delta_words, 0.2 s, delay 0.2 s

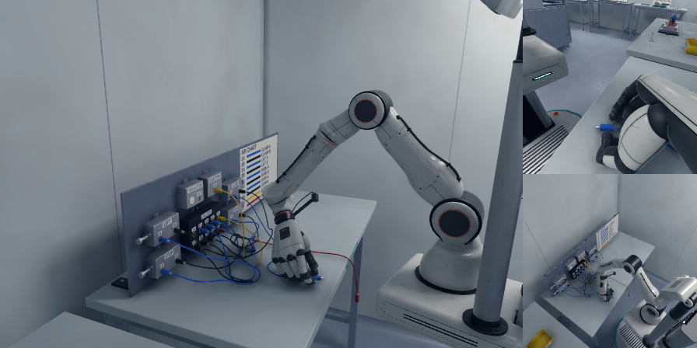R 165 618 1082, 49 86 -13, -25 0 -97, 12, tips 24 43 155, 25 90 157, 9 62 106, -14 57 94, -30 56 84. Base. Camera 1471, 0 26 97, 100 -1 0

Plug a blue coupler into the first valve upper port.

R down 5 tipaway 0 close 8t500505500i501494500m500500500r500500499l500500500 B500500500
